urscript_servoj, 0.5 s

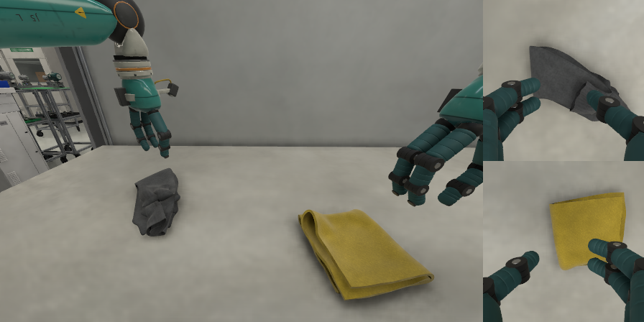R joints 45 65 -25 115 85 -98 -46, 399 -260 919, -3 20 -98, -10 97 20, 52, tips 0 -35 146, 12 34 147, -12 34 147. L joints 76 45 -51 77 -109 94 -88, 580 200 918, 10 -1 -99, -64 -76 -6, 49, tips 0 34 145, 12 -32 147, -12 -33 147. Torso joints 474. Base. Head 0 25. Camera 200 1 1059, 91 0 -42, 0 -100 0
servoj([0.7773, 1.1294, -0.4302, 2.0080, 1.4878, -1.7190, -0.8056]) # right
rq_move(150) # right
set_thumb([0.000, -0.035, 0.146]) # right
set_index([0.012, 0.034, 0.147]) # right
set_middle([-0.012, 0.034, 0.147]) # right
servoj([1.3267, 0.7933, -0.8918, 1.3432, -1.8995, 1.6324, -1.5324]) # left
rq_move(156) # left
set_thumb([0.000, 0.034, 0.145]) # left
set_index([0.012, -0.032, 0.147]) # left
set_middle([-0.012, -0.033, 0.147]) # left
set_torso([0.474])
set_base([0.000, 0.000, 0.0000])
set_head([0.0014, 0.4356])

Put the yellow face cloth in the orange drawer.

servoj([0.7742, 1.1315, -0.4281, 2.0080, 1.4887, -1.7173, -0.8083]) # right
servoj([1.3279, 0.7919, -0.8926, 1.3442, -1.9003, 1.6337, -1.5300]) # left
rq_move(155) # left
set_middle([-0.012, -0.032, 0.147]) # left
set_base([0.006, 0.025, 0.0003])
